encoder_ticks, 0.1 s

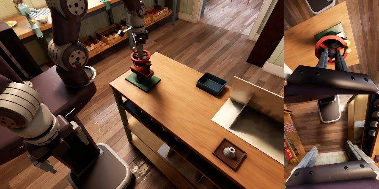R joints -38 9 10 127 0 34 38, 286 -9 265, 0 0 -100, 0 100 0, 94. L joints 91 24 14 112 -1 30 -36, 55 546 208, -1 0 -100, -81 59 1, 25. Torso joints 856. Base. Camera 579 22 693, -48 46 -75, 75 66 -7
1613,2149,2164,3498,2048,2430,2483,94,3078,2316,2210,3320,2040,2392,1636,25,856,0,0,2048

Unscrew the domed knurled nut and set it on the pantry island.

1612,2149,2164,3497,2048,2431,2484,94,3080,2313,2215,3318,2047,2389,1960,0,856,0,0,2048
